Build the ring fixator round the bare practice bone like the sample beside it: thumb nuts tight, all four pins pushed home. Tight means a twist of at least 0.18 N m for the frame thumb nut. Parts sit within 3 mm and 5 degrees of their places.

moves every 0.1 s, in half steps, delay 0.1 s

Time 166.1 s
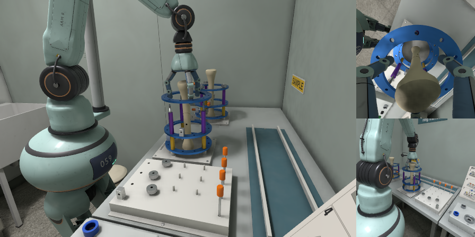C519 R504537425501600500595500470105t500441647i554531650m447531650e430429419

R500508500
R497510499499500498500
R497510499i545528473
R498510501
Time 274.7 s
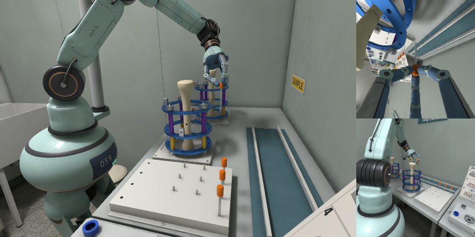C519 R536525430510569429598480495010t500486646i511506646m490506645e458447442

R475480607474466521500t500514492i484489489m514491491
R468492606472464524500
R463508604467464529500t500511494i487490491m511493493
R459532595464464531500t500510495i489491493m509494494
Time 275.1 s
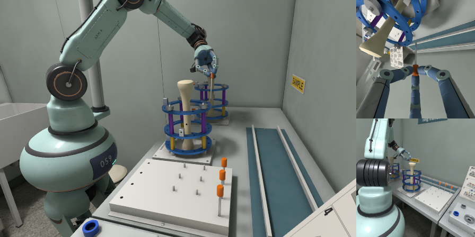C519 R531521451518558421598496520009t500487645i511507646m490505645e456449453

R457556582461466534500
R461574563459468535500t500509495i490491493m508494495
R466584545457470536500
R471588532457472536500
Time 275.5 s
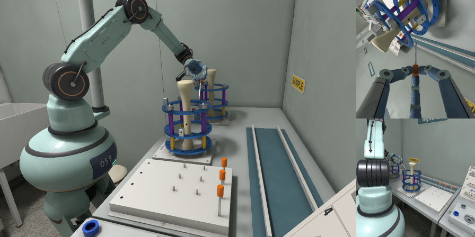C519 R521534470529536412585533542010t500486646i511506646m490505645e457464473

R475590523456476538500
R478588515454478537500
R483586510455482537500
R487574506460486532500t500511495m509494495
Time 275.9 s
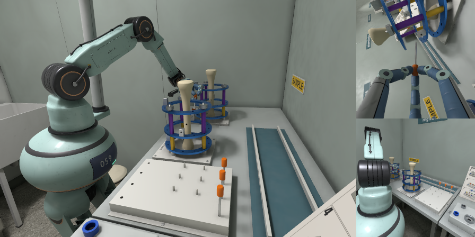C519 R516553474539514409563568537010t500486645i511506645m490505645e459482485

R490560502464490528500
R494542501475494518500
R496524500485496511500
R498510501
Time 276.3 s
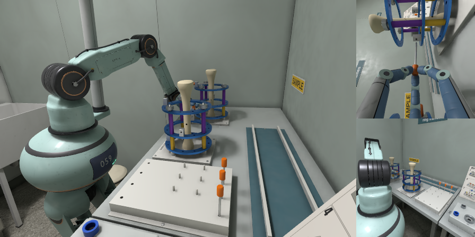C519 R515564475543500410547585523010t500486646i511506645m490505645e460494489

hold
R500500500500500500500
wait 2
R499500498
R497500493
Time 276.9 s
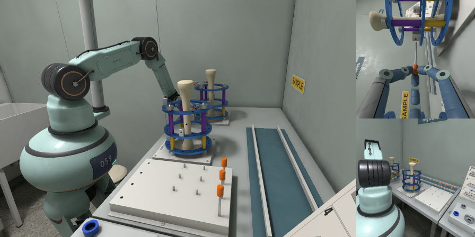C519 R514564475544500410546586522010t500486646i511506645m490505645e460494489

R493500490498498501500
R493500490
R496500491497498499500
R498500490
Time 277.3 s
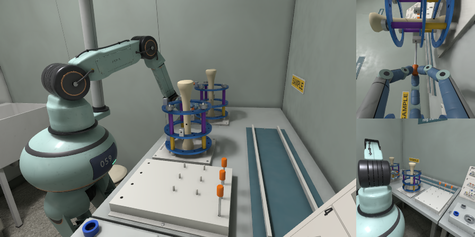C519 R513564473545498411545587521010t500486646i511506645m490505645e460493489

R499500489500502500500
R499500489
R498500487
R498500487
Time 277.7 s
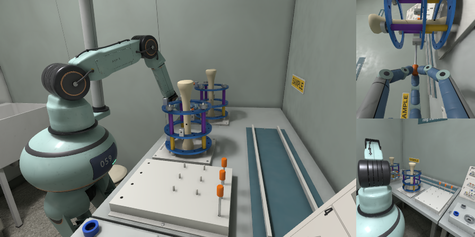C519 R513565471544498410545587521010t500486646i511506645m490505645e461492488

R499500489
R499500489500502500500
R501500488
R501500488
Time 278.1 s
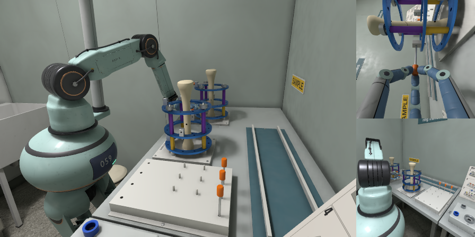C519 R513565468544498410546587520010t500486646i511506645m490505645e462491487

R499500489
R499500489500502500500
R501500488500504500500
R504500489500506500500
